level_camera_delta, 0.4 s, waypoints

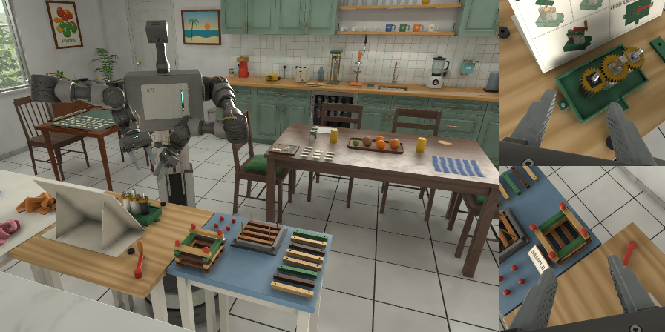R -396 504 1171, 43 79 -44, -72 0 -70, 54. L -426 657 1394, -54 79 -29, -46 0 89, 54. Base. Camera 880, 0 40 92, 100 1 0

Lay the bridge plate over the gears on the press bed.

R500501500500500500500 L500500500 B500500490
